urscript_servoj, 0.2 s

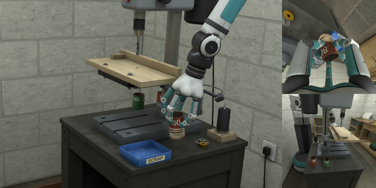R joints -43 44 108 -13 12 4, 481 376 129, 23 14 -96, 60 76 25, 47, tips 0 -31 147, 27 -10 146, 19 25 147, -19 25 147, -27 -9 147. Torso joints 780. Camera -207 1484 575, 58 -77 -28, -79 -61 5
servoj([-0.7501, 0.7712, 1.8899, -0.2330, 0.2149, 0.0754])
rq_move(180)
set_thumb([0.000, -0.031, 0.147])
set_index([0.027, -0.010, 0.146])
set_middle([0.019, 0.025, 0.147])
set_ring([-0.019, 0.025, 0.147])
set_little([-0.027, -0.009, 0.147])
set_torso([0.780])

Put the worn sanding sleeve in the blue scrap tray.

servoj([-0.7878, 0.8424, 1.7911, -0.4299, 0.1950, 0.4371])
rq_move(203)
set_thumb([0.000, -0.017, 0.141])
set_index([0.012, -0.005, 0.140])
set_middle([0.006, 0.011, 0.139])
set_ring([-0.008, 0.011, 0.140])
set_little([-0.010, -0.005, 0.140])
